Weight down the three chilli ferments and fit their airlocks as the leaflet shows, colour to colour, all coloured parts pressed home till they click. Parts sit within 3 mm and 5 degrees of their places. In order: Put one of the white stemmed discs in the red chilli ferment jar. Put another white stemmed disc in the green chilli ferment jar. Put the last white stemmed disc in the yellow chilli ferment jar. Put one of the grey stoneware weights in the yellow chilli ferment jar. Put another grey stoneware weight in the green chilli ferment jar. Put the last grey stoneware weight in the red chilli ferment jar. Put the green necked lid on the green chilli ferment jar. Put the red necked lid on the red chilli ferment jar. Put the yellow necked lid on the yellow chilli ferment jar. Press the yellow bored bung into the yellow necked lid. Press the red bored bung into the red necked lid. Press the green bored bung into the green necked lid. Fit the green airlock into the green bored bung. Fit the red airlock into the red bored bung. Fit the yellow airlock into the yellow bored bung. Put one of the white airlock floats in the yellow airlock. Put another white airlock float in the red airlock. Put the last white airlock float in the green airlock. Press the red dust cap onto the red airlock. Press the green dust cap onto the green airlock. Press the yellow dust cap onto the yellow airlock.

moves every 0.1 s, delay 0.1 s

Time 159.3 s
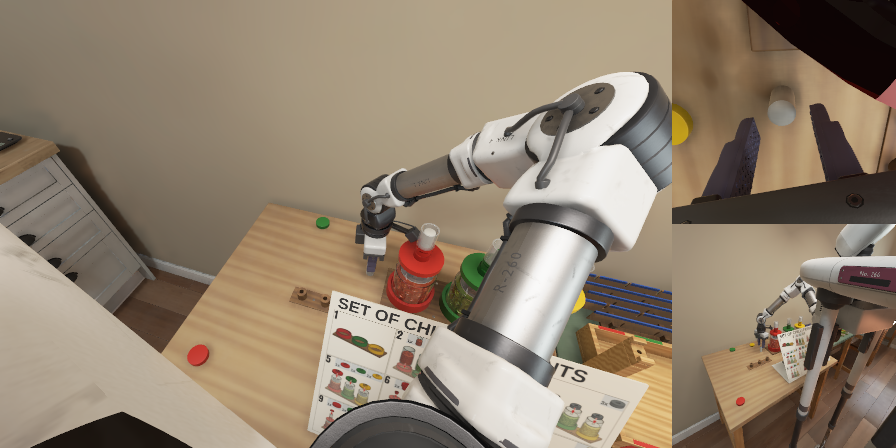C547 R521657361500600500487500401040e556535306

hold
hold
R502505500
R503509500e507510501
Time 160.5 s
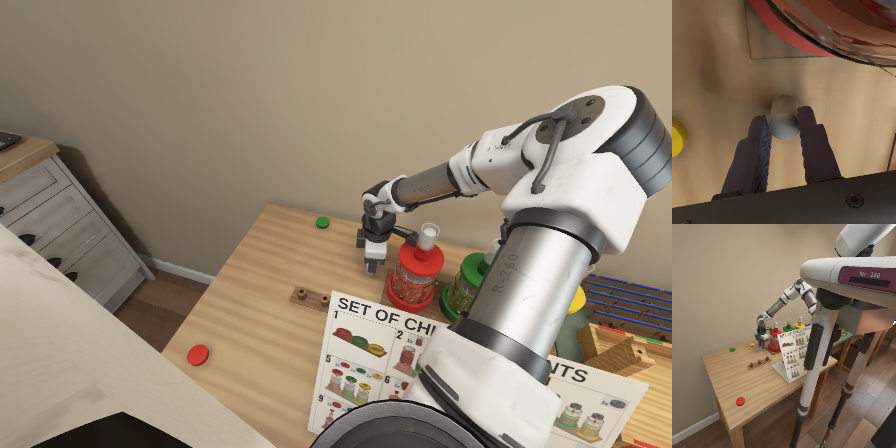C547 R522661361500600500487500401022e557538307

R500488500e506497494
R501475500500500500495e513495486
R503460500e523496477
R507448501e530501471
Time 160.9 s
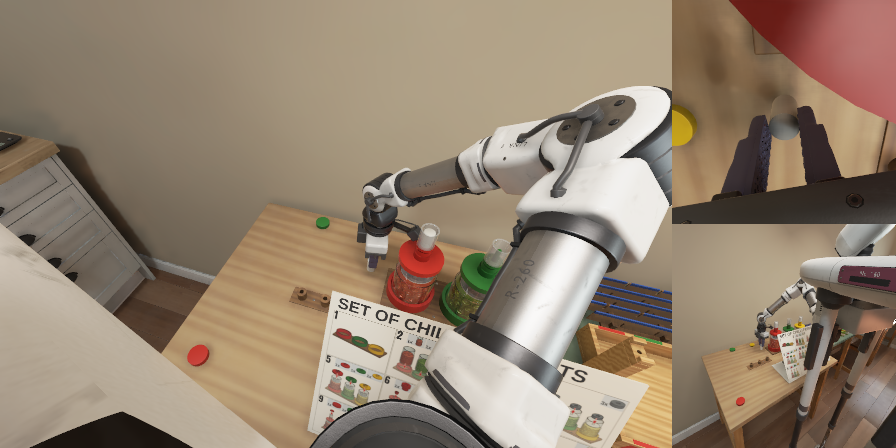C547 R522654361500600500487500401022e560537304

R514441503e534508469
R520440504e533515470
R528442504e532521472
R535446502e530527474
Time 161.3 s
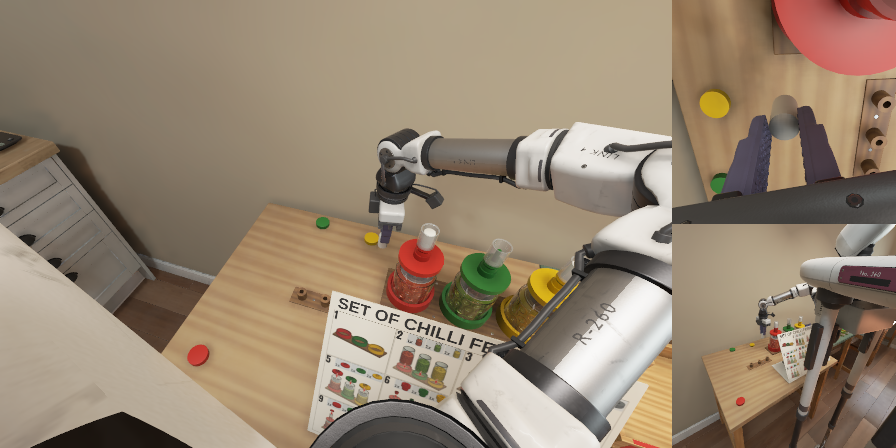C547 R528630363500600501487501401022e573540292

R543451497e528531476
R548457492e522519473
R550463484e516501467
R549468475
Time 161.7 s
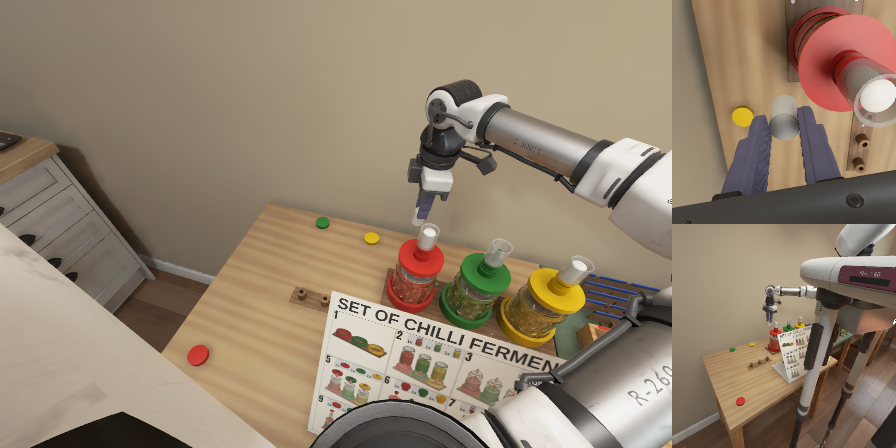C547 R546610361500600501487501401022e584550280

R548472466
R545477461
R540483460
R534488463
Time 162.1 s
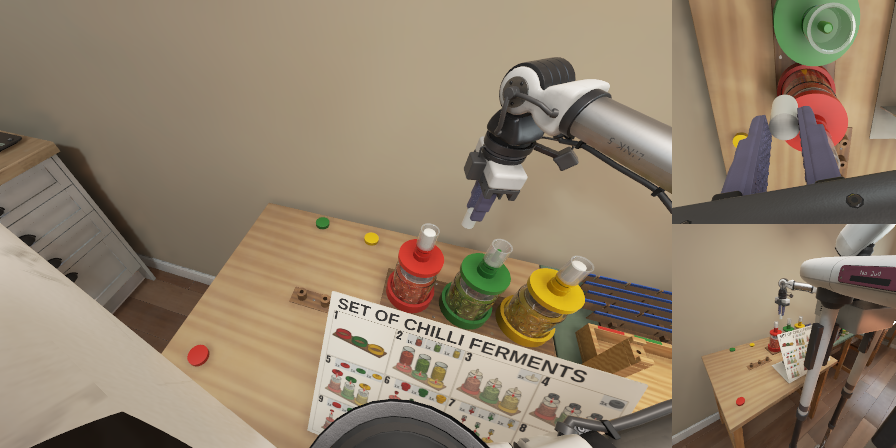C547 R566599346500600501487501401022e589547261

R525496470499500500500
R516503479
R508511489
R503517497
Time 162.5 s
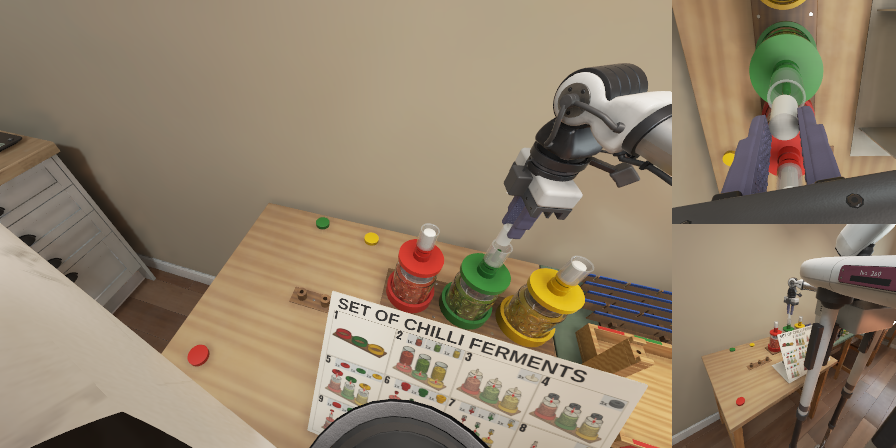C547 R575598335500600500487500401022e591547247

R501519500
R500517501
R499510500
R500504500
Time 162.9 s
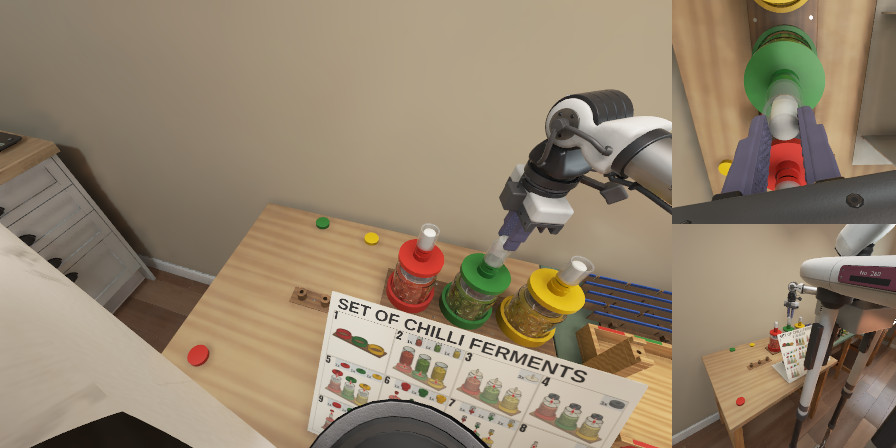C547 R576605335500600500487500401022e593550246

hold
hold
R500502500
R501504500
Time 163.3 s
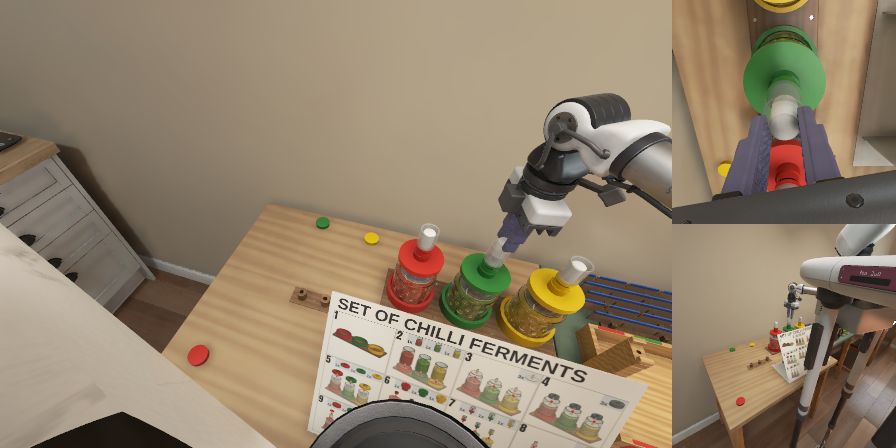C547 R576605335500600500487500401022e593551246

R501505500
R500504500
R500503500
R500501500500500500512
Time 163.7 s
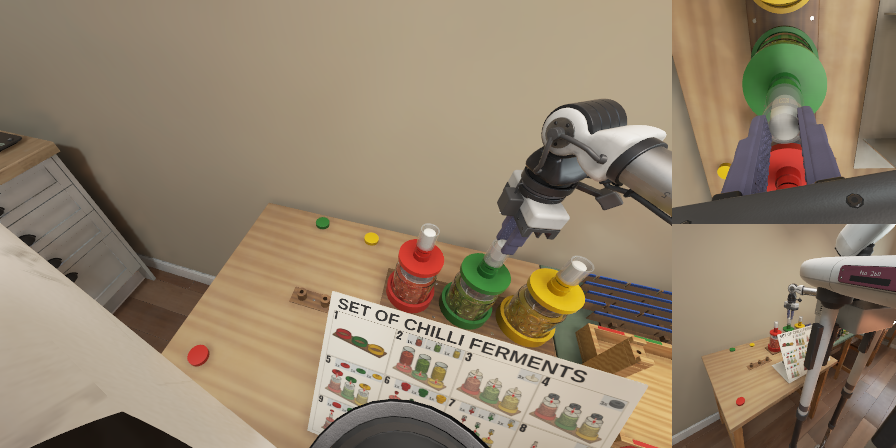C547 R576607335500600500487500401022e593552246

hold
hold
hold
hold
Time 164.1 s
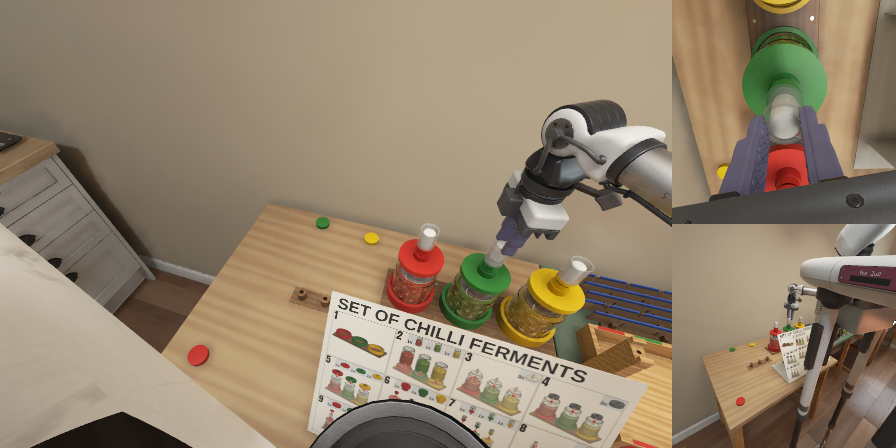C547 R576607335500600500487500401032e593552246

hold
hold
R500496500
R500493500
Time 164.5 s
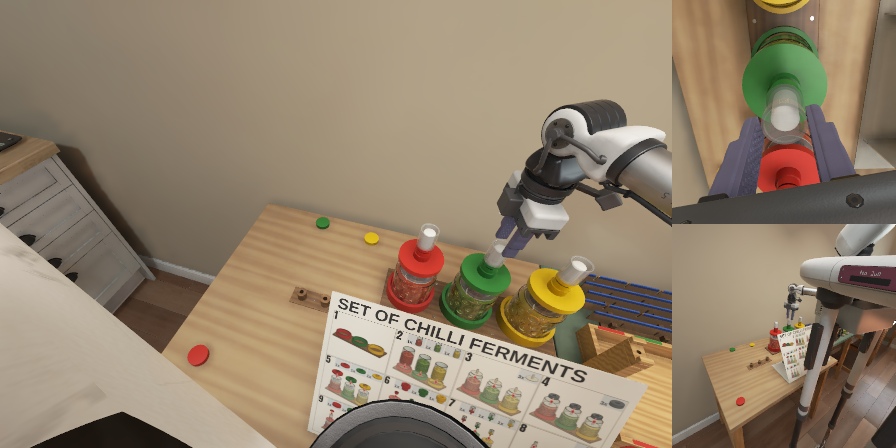C547 R576607335500600500487500401034e593552246

hold
R500498500
hold
hold
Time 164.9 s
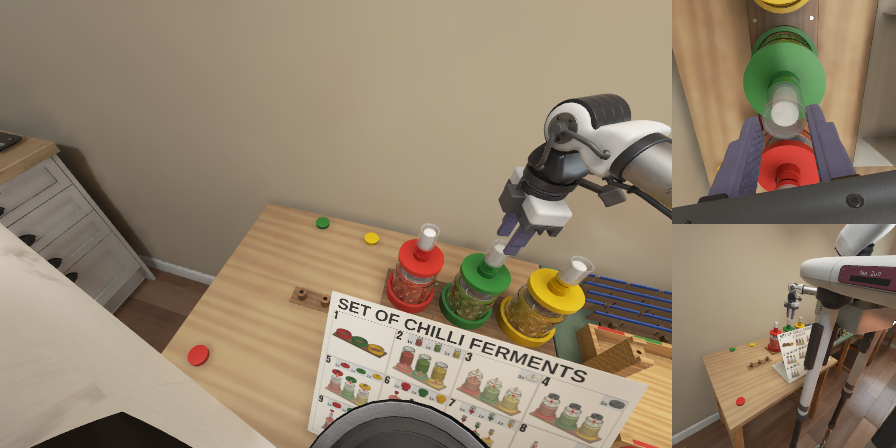C547 R576605335500600500487500401034e593551246

R490495499500500500525
R478490499
R461489497
R447492496
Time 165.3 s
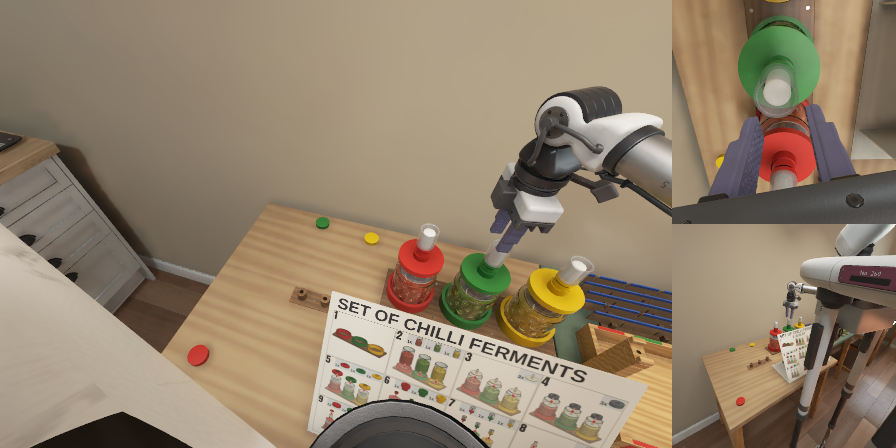C547 R570603334500600500487500401034e592550246

R438496494e499502519
R435500494e499504525
R434503493e495497528
R434505492e494499534
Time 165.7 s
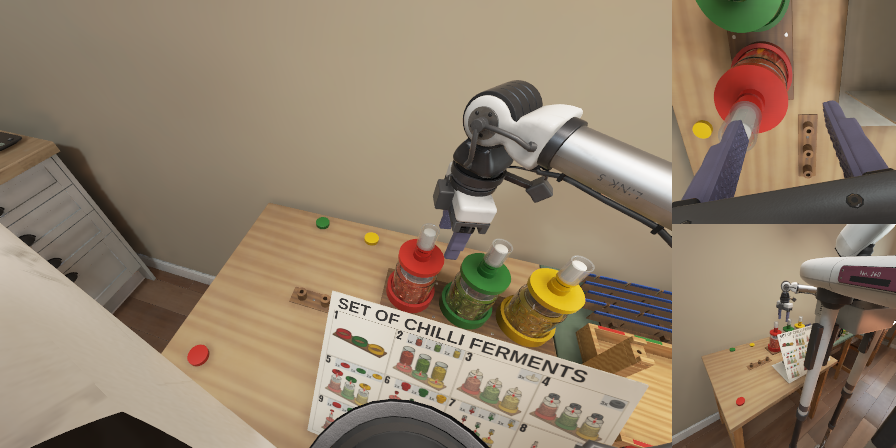C547 R547601332500600500487500401059e591548253

R434507491e494508541
R435510492
R436513492e483500548
R436514491e481508553
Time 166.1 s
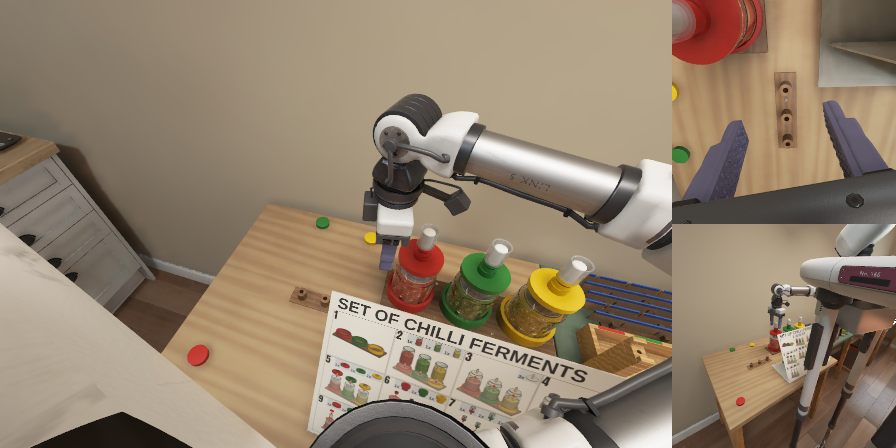C547 R516604329501600500487500401059e588548270

R436517490500499501500e476507554
R437520489e469499552
R439522489e463495550
R440524488
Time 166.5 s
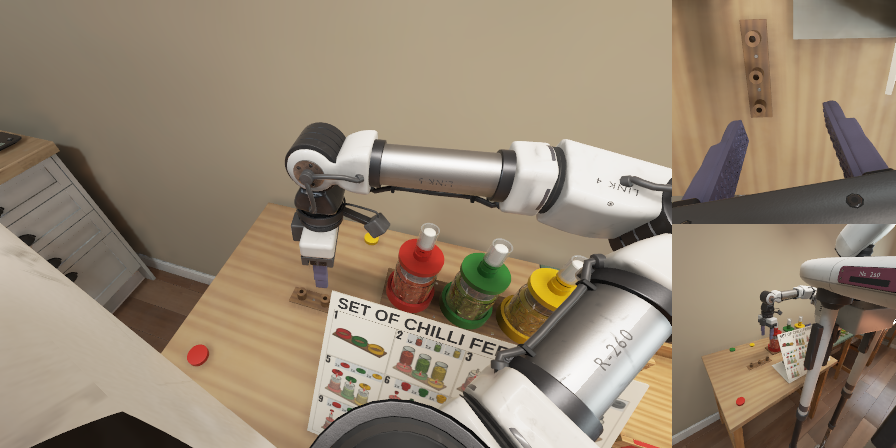C547 R490612324500600500488500401059e577548292

R441527488
R441529487
R442531487
R444533487
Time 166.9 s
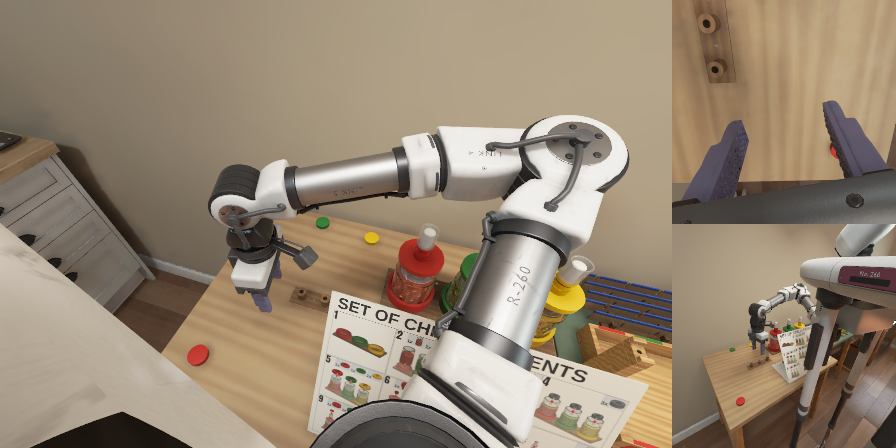C547 R465624319501600500488500401059e557548313

R445535487
R446536487
R448538487501499501500
R450539487e444529519
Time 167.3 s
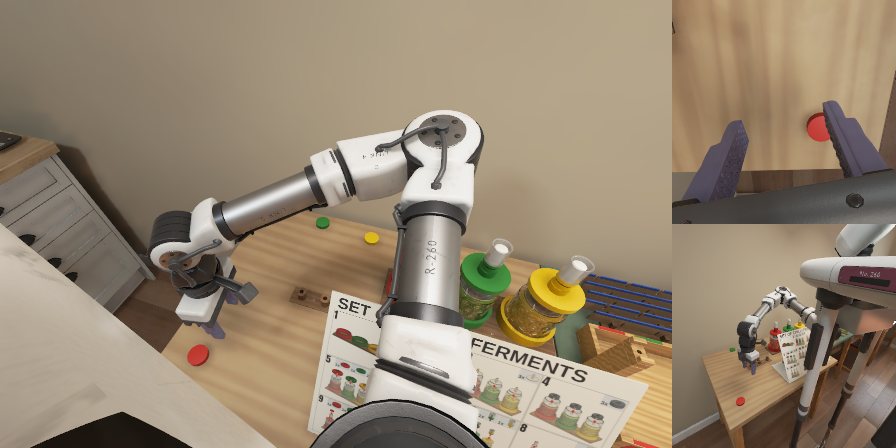C547 R442639312501600500488500401059e531553328

R456538488e449529513
R463535490500500501500
R475528494
R486521497
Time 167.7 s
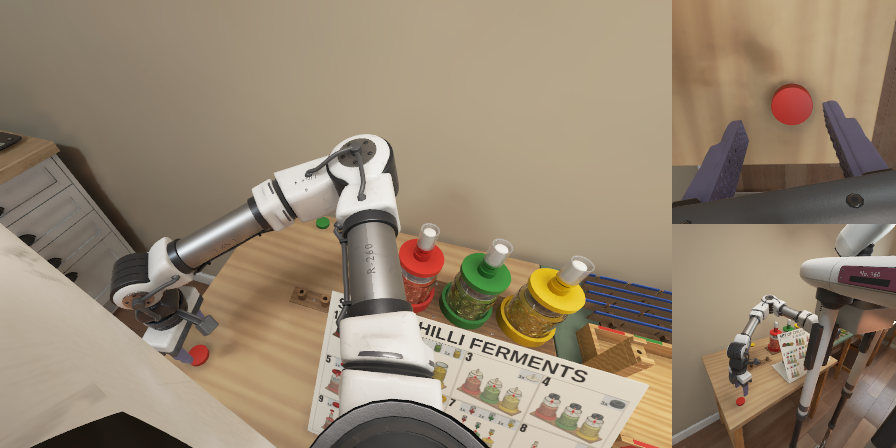C547 R425654307501600500489500401059e508564333

R494511500
hold
R499500501
hold
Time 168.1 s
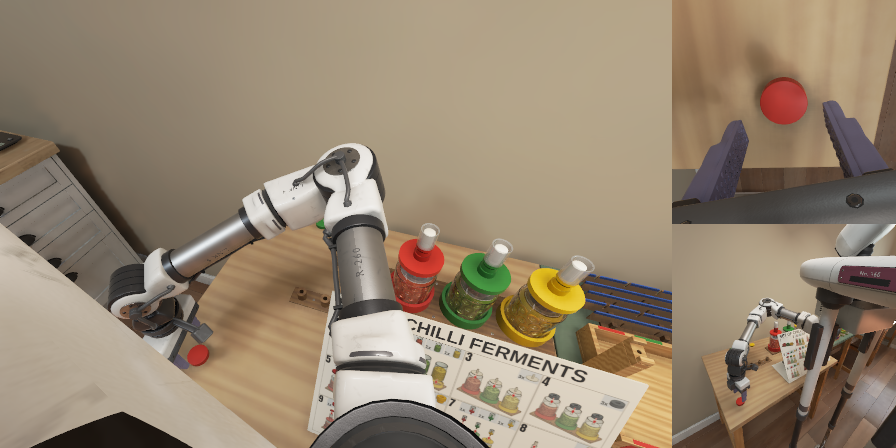C547 R423658307500600500489500401059e504568334

R500502500
R501511500
R501522500
R501525500
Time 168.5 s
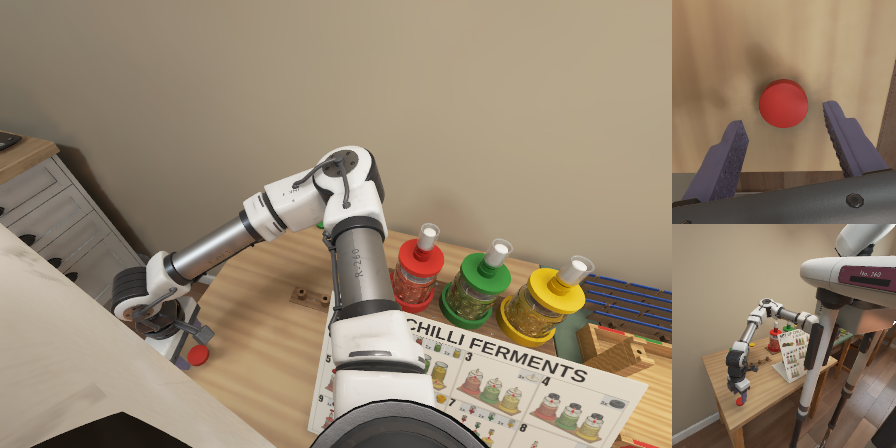C547 R423661307500600500489500401059e503569334

R500521500500500500460
R500512500500500500460
R500504500500500500460
hold
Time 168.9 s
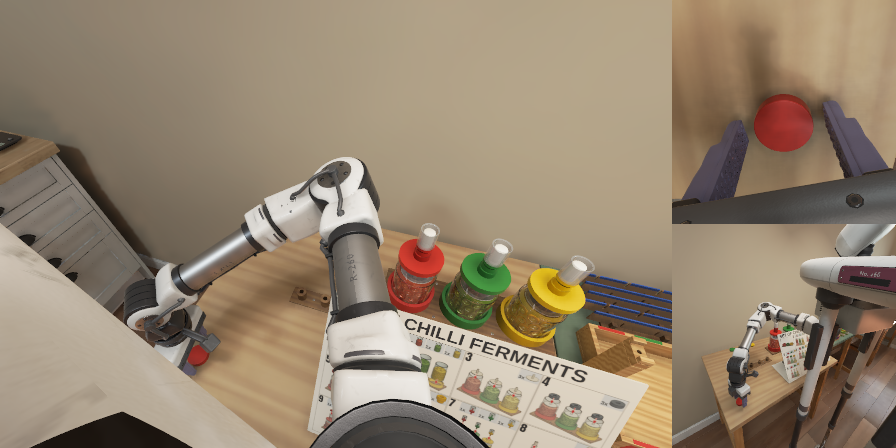C547 R423668307500600500489500401059e502574334

hold
R500500500500500500460
R500500500500500500490
R500500500500500500490
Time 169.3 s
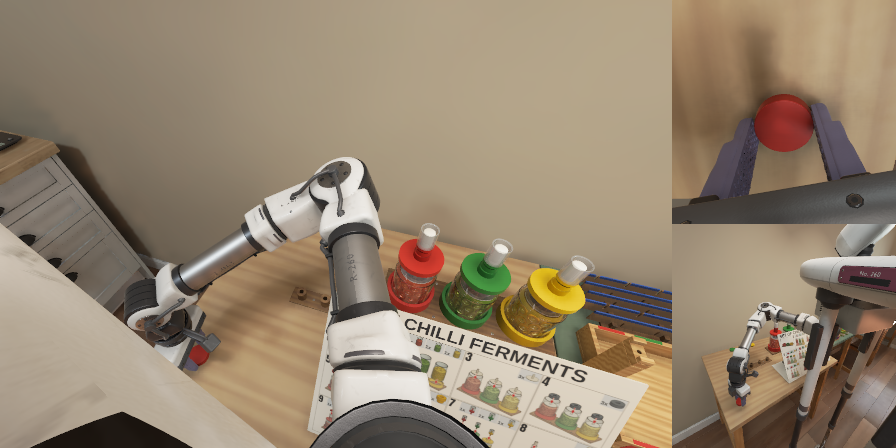C547 R423668307500600500489500401042e502574334

R501499500500500500490
R503492501
R508483504
R518474508
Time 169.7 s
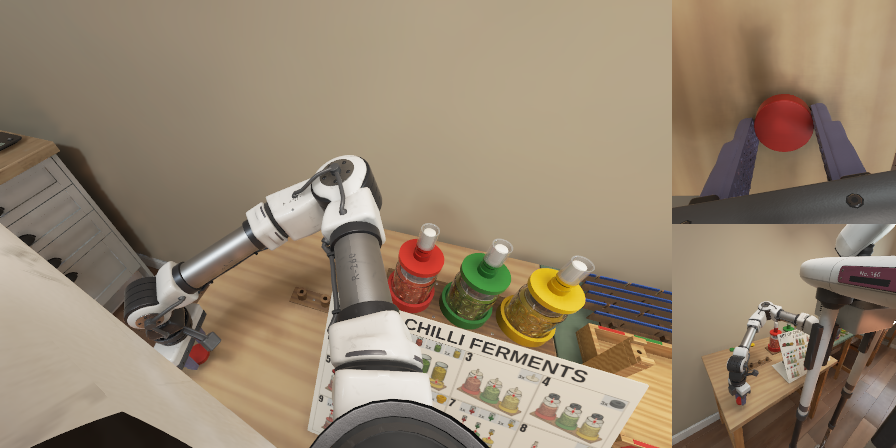C547 R424666307500600500489500401042e503573334

R529467513
R539463516
R544462518
R546462519
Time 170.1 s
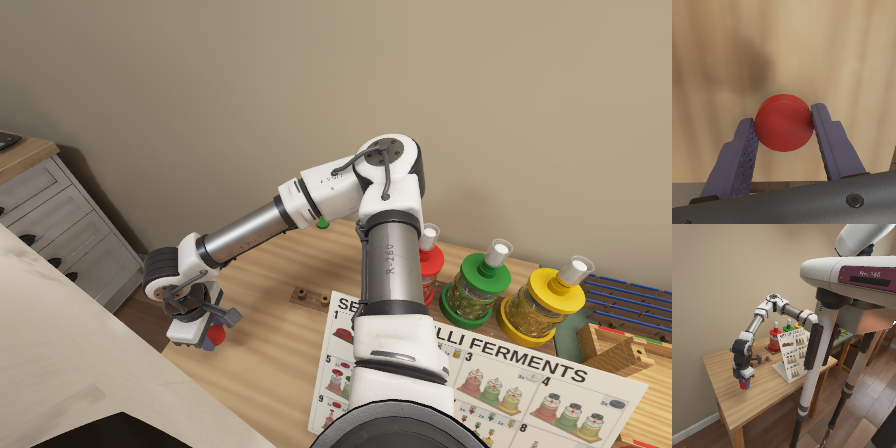C547 R437652313499600500489500401042e517564333

R547463519
R548464519
R549465519
R549465519e553497470
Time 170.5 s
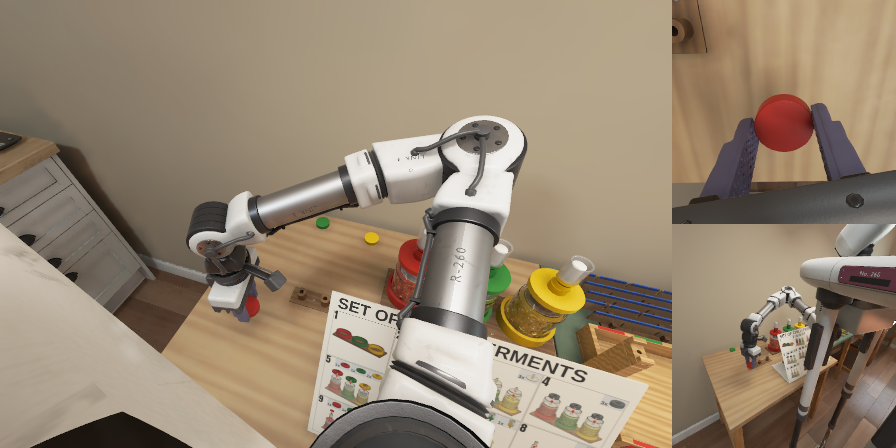C547 R457636321499600500489500401042e541553324

R550466518e552505468
R551468518500501499500e547501465
R552469518
R553470518
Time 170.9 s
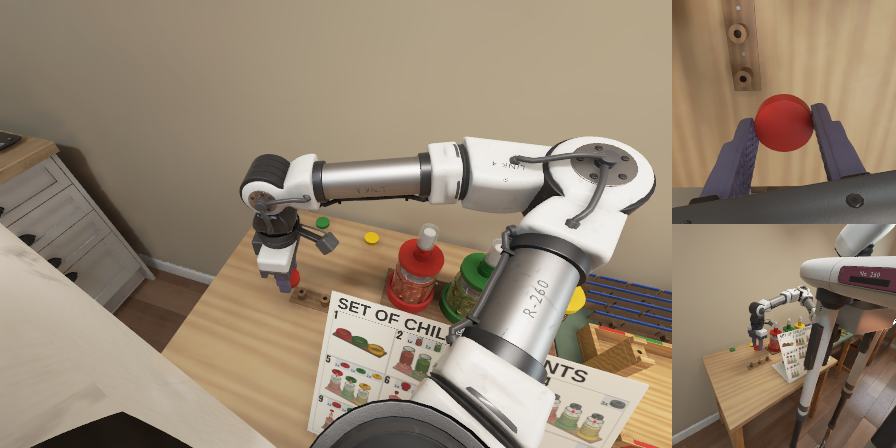C547 R478622328499600500488500401042e563552309

R554472517
R555474517
R556476516
R557479515499501499500
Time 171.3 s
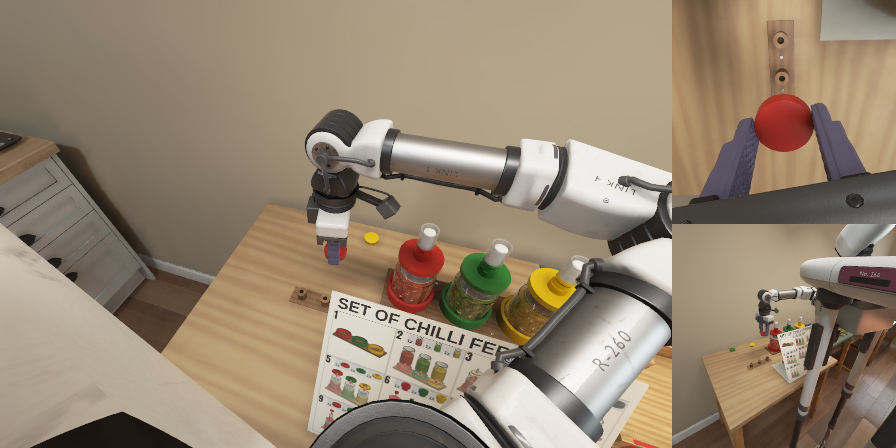C547 R501610336499600501488500401042e578550292

R558481514
R559484514
R559486513
R554491510e509498474
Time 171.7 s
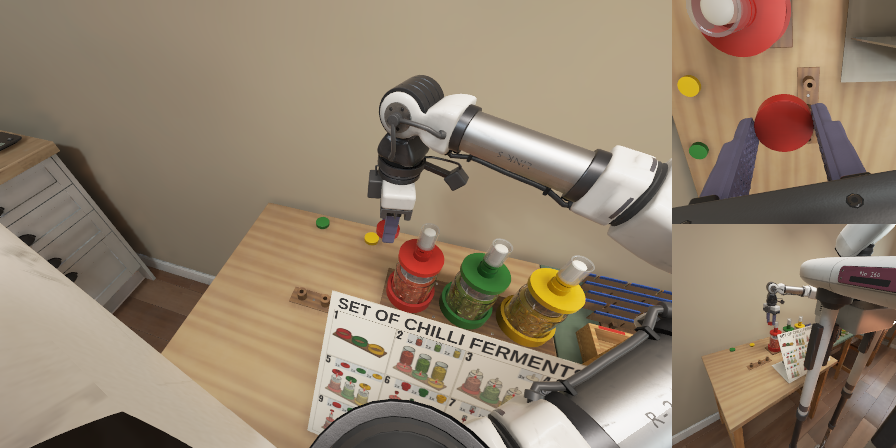C547 R525602342500600500487500401042e586551277

R546496508e507497478
R534500506
R522503504
R511503502
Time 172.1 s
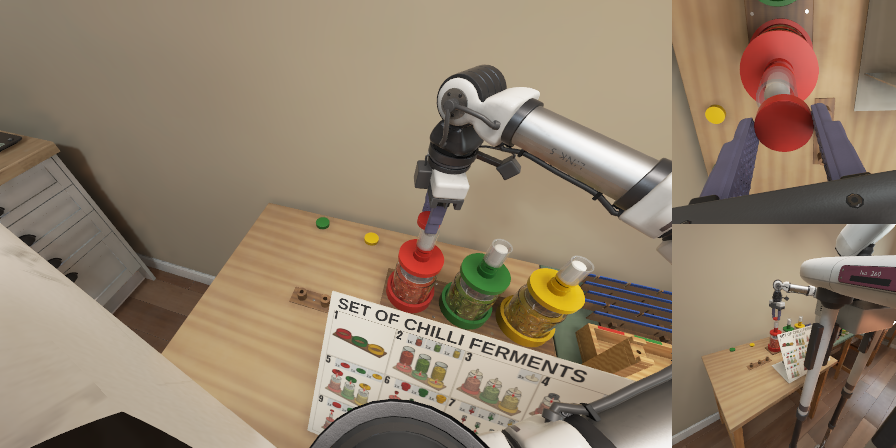C547 R543601345500600500487500401042e590552268

hold
hold
hold
R499508501
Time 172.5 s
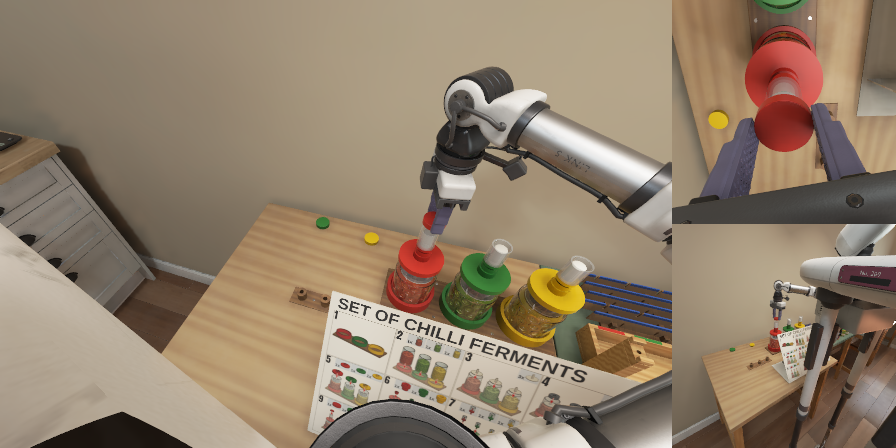C547 R545602345500600500487500401042e590553267

R499515501
R500517501
R500515500
R500513500
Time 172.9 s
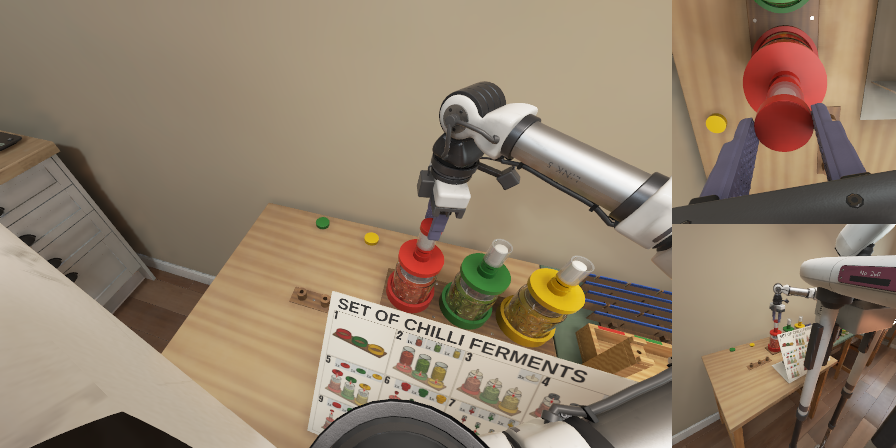C547 R544607345500600500487500401042e591555268

R500513500
hold
hold
R501506500
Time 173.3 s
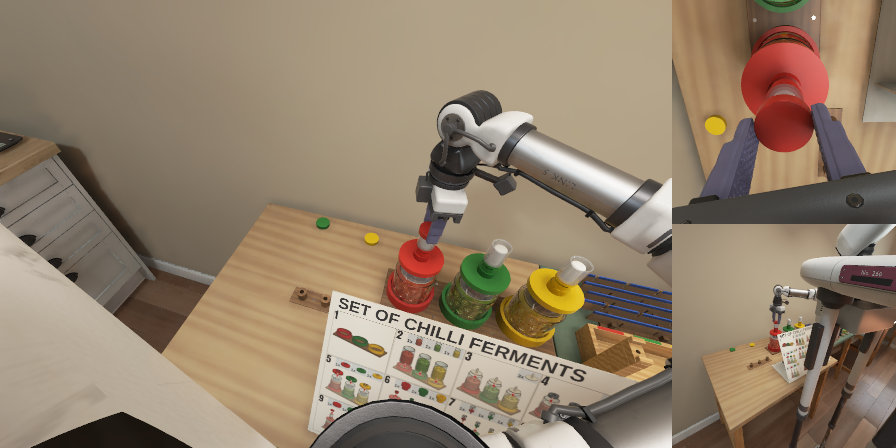C547 R544609346500600500487501401042e591556268

R501503500
R501502500
hold
hold
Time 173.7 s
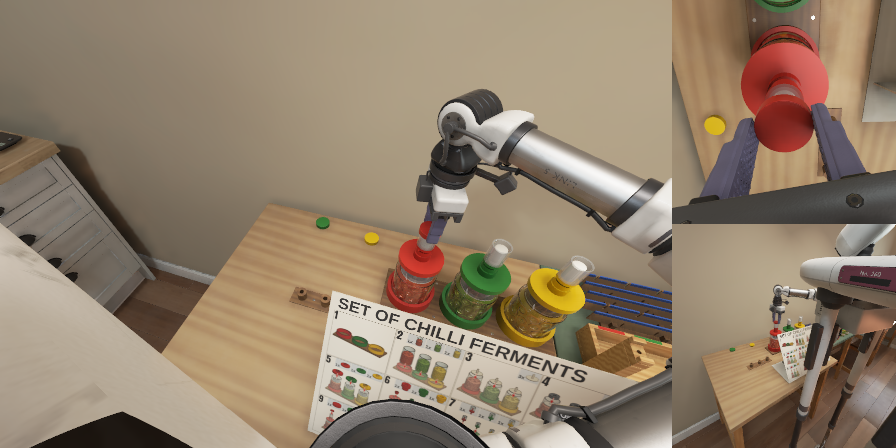C547 R544609345500600500487500401042e591556268

R500500500500500500500
hold
hold
hold
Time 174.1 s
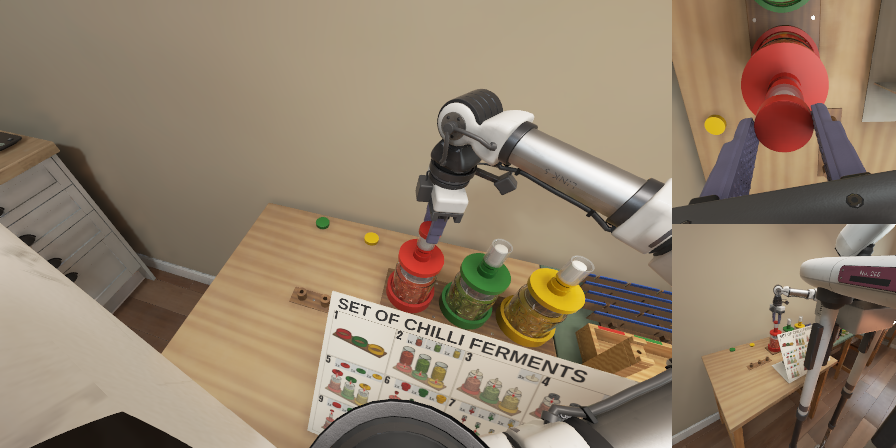C547 R544609345500600500487500401042e591556268

R500500500500500500515
hold
hold
hold
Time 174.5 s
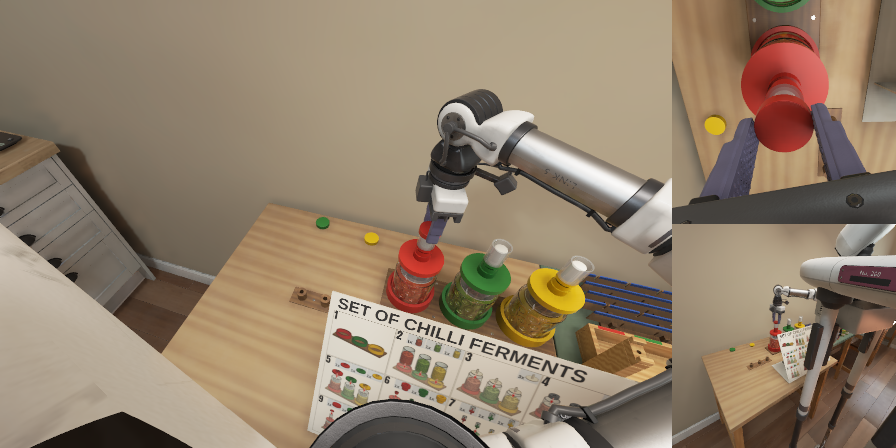C547 R544609345500600500487500401042e591556268

hold
hold
R500498500
R499491501
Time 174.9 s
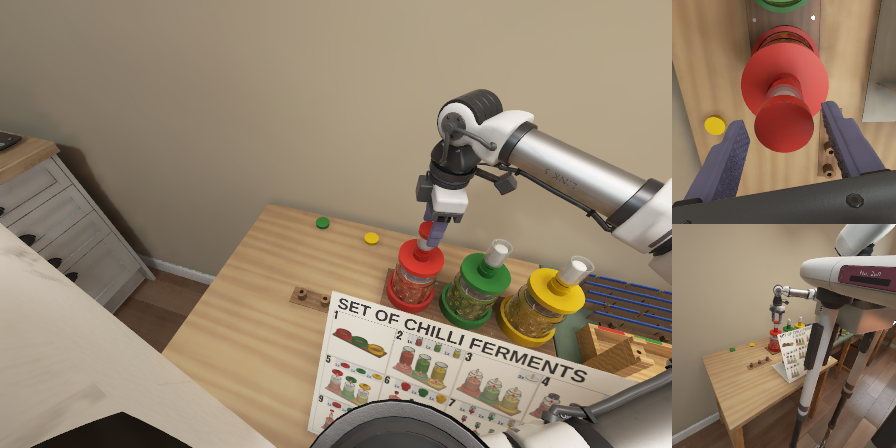C547 R544609345500600500487500401057e591556268

R495486505
R485488513
R473495523500500500503
R462502533
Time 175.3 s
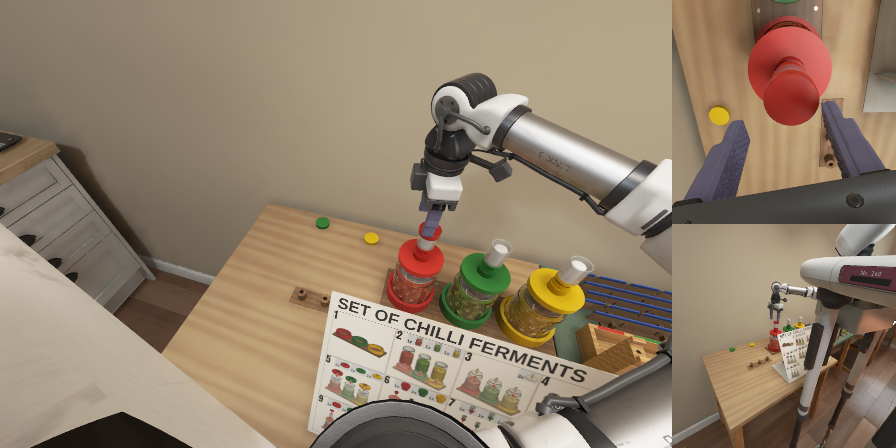C547 R540604349500600500487500401057e589554271

R456509540
R454516543
R456522543
R459528542
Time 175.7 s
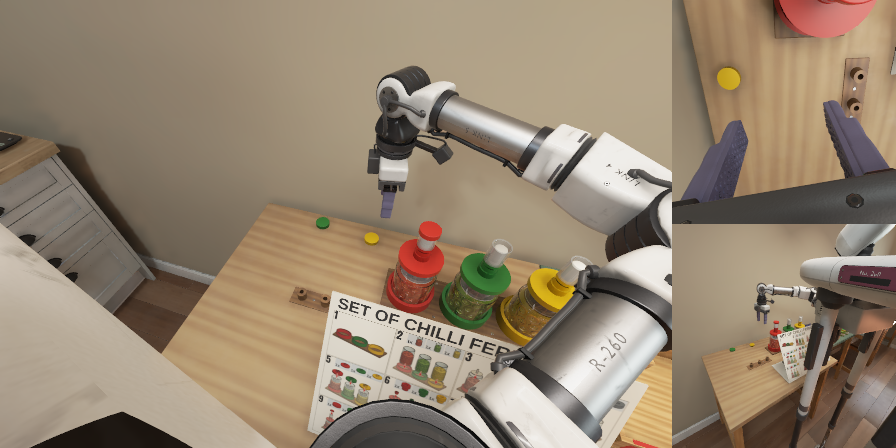C547 R522609366500600500487500401060e579553292

R462533541501495501500
R464538540501487501500
R467542540501479500500
R469545539501473500500
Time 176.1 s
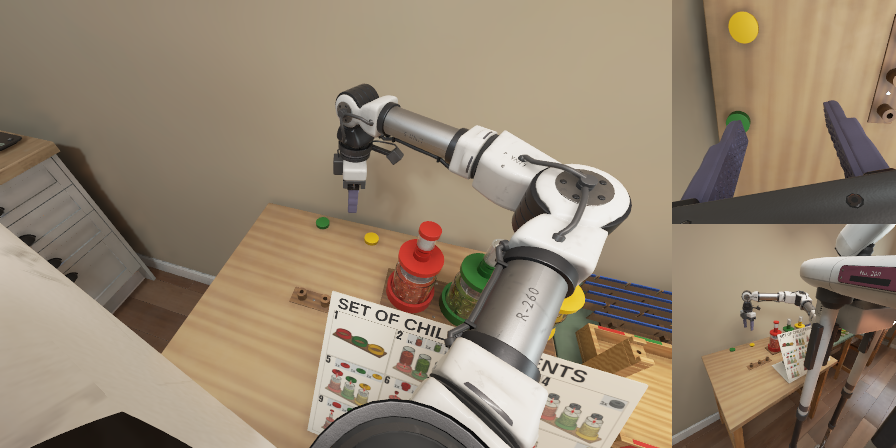C547 R506623382500600499500499400060e566561311

R472547537501471500500
R473549536501471500500
R476548533501474500500
R480545529501480500500
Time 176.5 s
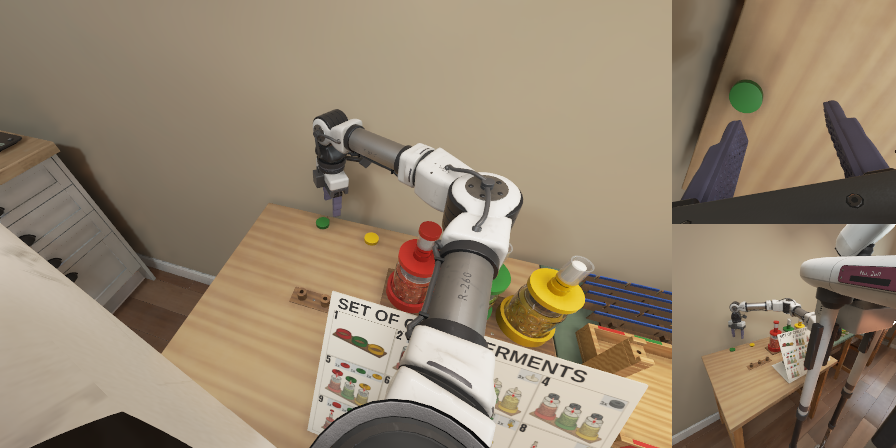C547 R494643398500600499539499408060e549573324

R485538523501487500500
R490530516501493500500
R495520509
R499509504
